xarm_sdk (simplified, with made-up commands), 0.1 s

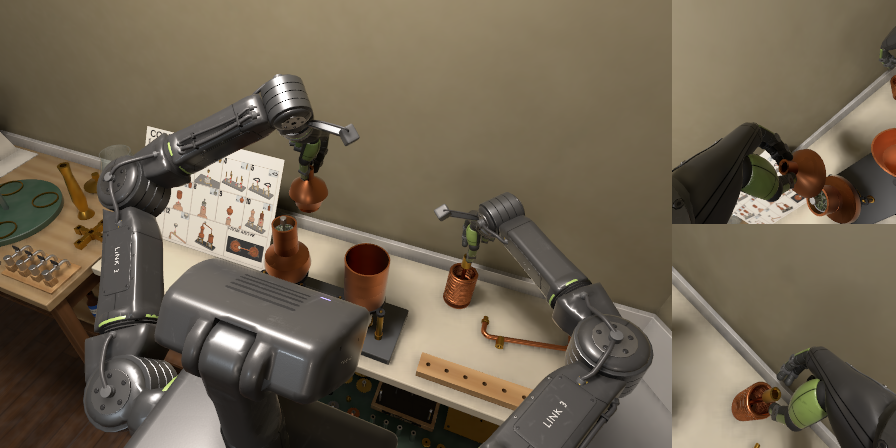R 655 -154 174, 0 -1 -100, 97 23 -1, 33, tips 15 23 125, 24 71 125, 6 71 125, -10 40 66, -22 39 60. L 516 175 390, -1 18 -98, -100 -1 0, 14, tips 15 -32 124, 23 -62 125, 6 -61 126, -10 -43 56, -22 -42 51. Base. Camera -141 -159 909, 69 29 -67, 39 -92 1
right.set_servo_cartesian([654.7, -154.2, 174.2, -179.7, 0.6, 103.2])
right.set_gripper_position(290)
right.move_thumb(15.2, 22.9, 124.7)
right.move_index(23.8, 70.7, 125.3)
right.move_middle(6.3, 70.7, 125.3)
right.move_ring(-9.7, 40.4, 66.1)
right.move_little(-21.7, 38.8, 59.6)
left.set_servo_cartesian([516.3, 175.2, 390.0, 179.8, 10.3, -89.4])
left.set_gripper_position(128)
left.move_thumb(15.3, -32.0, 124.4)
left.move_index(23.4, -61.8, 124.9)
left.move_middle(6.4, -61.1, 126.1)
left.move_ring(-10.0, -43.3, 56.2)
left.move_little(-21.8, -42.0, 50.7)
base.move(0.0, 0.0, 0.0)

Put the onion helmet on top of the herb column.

right.set_servo_cartesian([654.8, -154.3, 174.2, -179.9, 0.5, 103.0])
right.set_gripper_position(294)
right.move_thumb(15.3, 22.7, 124.7)
right.move_index(23.7, 71.3, 125.3)
right.move_middle(6.3, 69.8, 124.8)
right.move_ring(-9.7, 40.6, 65.4)
right.move_little(-21.5, 38.6, 59.5)
left.set_servo_cartesian([494.8, 206.8, 390.4, 179.4, 10.3, -89.5])
left.set_gripper_position(3)
left.move_thumb(15.5, -45.6, 120.3)
left.move_index(22.5, -57.0, 123.8)
left.move_middle(6.0, -53.1, 122.7)
left.move_ring(-10.2, -43.5, 56.2)
left.move_little(-21.1, -41.2, 51.2)
